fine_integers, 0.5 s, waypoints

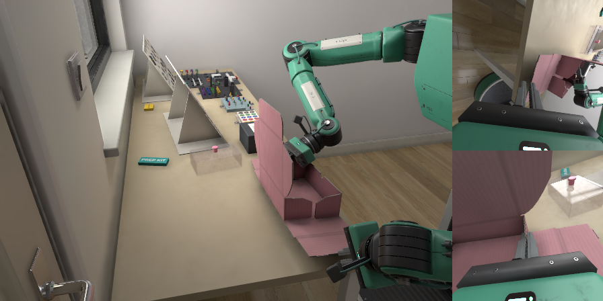R 608 -115 51, 88 6 -46, 1 -99 -12, 2. L 587 289 73, -2 -67 -74, 0 -74 67, 8. Base. Camera 930 758 625, -17 -86 -48, -98 21 -3
60787,-11510,5111,-25963,905,-15638,204,58687,28861,7257,24061,-21,-231,806,0,0,0

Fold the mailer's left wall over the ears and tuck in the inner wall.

61022,-11548,4646,-25746,883,-16245,0,58791,25720,2406,23632,-53,-96,6,0,2,2
